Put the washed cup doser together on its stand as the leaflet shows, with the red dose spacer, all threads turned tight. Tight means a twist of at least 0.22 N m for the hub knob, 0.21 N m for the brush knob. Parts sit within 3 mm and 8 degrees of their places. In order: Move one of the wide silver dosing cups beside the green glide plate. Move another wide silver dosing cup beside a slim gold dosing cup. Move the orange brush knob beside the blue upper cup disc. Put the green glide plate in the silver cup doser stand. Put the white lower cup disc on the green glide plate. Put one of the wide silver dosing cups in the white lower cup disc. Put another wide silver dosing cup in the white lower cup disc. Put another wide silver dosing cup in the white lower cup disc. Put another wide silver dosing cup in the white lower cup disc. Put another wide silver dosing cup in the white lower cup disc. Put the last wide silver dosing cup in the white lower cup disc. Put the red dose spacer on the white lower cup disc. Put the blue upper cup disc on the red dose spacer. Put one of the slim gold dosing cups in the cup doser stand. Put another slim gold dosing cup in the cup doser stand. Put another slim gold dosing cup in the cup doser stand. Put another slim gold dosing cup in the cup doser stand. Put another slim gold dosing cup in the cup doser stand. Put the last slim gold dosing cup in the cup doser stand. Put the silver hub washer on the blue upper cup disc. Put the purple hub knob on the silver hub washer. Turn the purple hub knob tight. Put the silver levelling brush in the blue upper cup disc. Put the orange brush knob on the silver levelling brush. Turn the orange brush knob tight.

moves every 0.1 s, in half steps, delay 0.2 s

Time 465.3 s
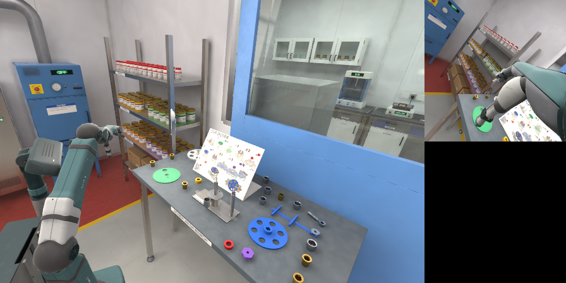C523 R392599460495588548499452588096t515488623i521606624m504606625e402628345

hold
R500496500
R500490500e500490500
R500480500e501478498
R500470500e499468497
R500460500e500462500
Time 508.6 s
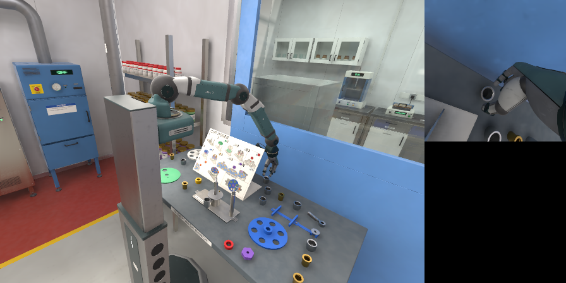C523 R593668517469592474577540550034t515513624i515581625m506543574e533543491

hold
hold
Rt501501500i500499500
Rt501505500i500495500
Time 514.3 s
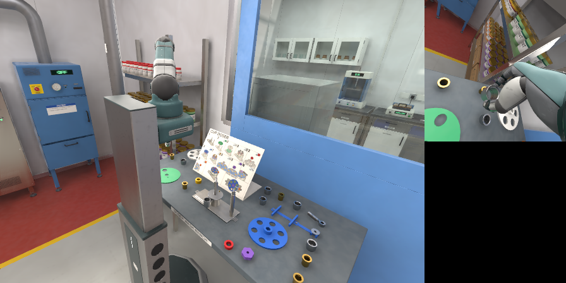C523 R428643557506600500469502595021t516520624i515568625m507545563e436501535

R483602503
R493574501502500501500
R497544501
hold
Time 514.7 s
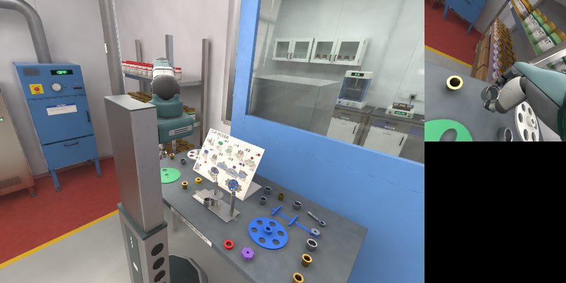C523 R423664559505600501466501594021t516520624i515568625m507545563e431523540

R500504500
R500500500500500500500
hold
R499506502495500497500
R499516506483500494500
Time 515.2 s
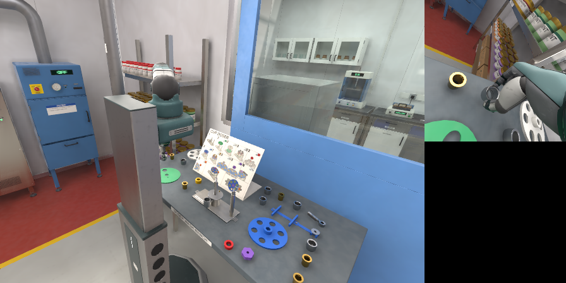C523 R423666559505600502466500594021t516520624i515568625m507545563e431526540

R499524506475500492500
R498526508473500492500
R498526504480500495500
R499524502
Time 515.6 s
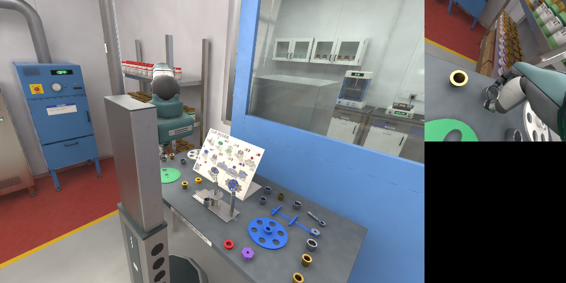C523 R423670559509599489466514593021t516520624i515568625m507545563e431526540

R500516500498500499500
hold
R501502498t500511499i501490498
hold
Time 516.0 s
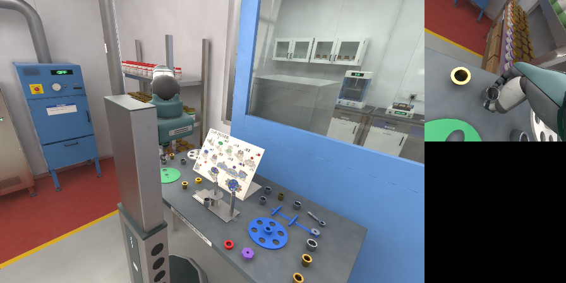C523 R423674559511598482466520592022t516519624i516567625m507545563e431529540

Ri501491498
Rt500505499i501496499
Rt500500499i500501500
Rt500497500i500502500
Rt500496500i500504500
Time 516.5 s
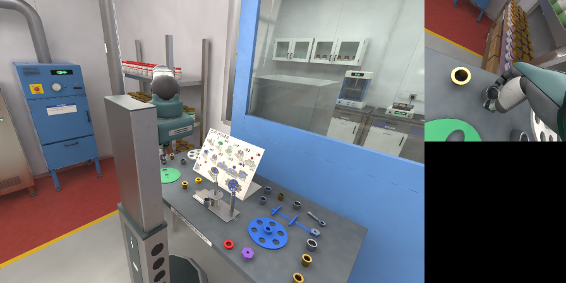C523 R423674559511598483466520592022t515519624i515568625m507545563e431529540

Rt500489500i500514500m500499503
R500500500i500516500m500499507
Rt500494500i500512500m500499509
hold
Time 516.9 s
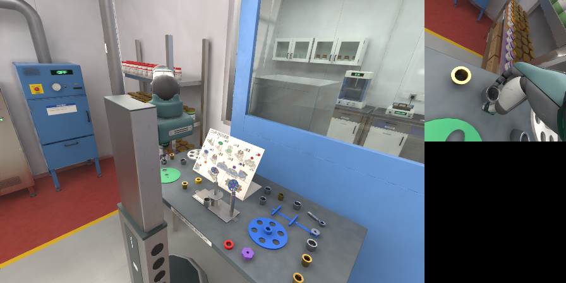C523 R423675559511598482466520592034t515511624i515578625m507544564e431529540

Ri500501500m500500505
hold
hold
hold
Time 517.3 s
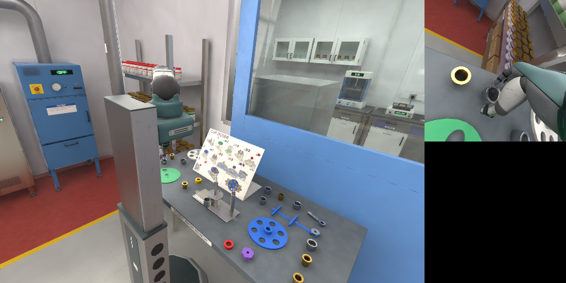C523 R423675559511598482466520592041t515508624i515586625m507543573e431529540

R500498500
R500492500
R500480500
R500462500
R503438499
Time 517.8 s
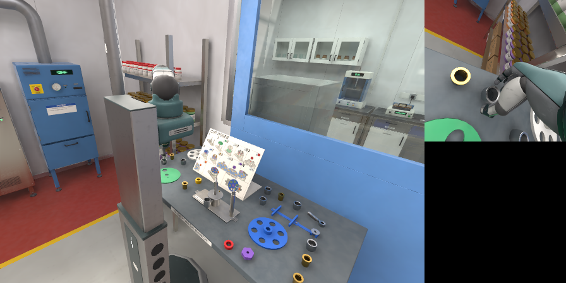C523 R423673559511598483466520592041t515508624i515586625m507543574e431527540

R504414500
R528408507496510500500
R562418514491524500500
R584436518488532501500
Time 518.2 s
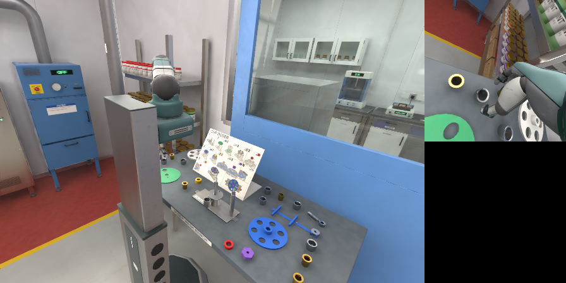C523 R424659560511598483467520592041t515508624i515586625m507543574e432516539

R592450521488534503500
R580462518490530502500
R560474513493522501500
R537486506496514500500
